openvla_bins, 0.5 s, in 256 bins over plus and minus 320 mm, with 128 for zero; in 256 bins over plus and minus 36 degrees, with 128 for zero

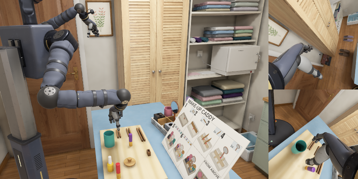R -103 190 1013, 4 95 32, -43 -27 86, 76, tips 15 1 124, 24 92 125, 6 93 126, -10 40 66, -22 39 60. L -329 -433 1493, 3 95 32, -49 29 -82, 96, tips 15 12 123, 21 -106 124, 4 -106 125, -13 -107 122, -28 -104 102. Base. Camera 632, -3 -95 -32

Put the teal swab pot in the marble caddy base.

115 135 126 126 95 119 203 128 128 128 128 128 128 128 128 128 128 128 128 128 128 128 128 128 128 128 128 128 255 128 128 128 128 128 128 128 128 128 128 128 128 128 128 128 128 128 128
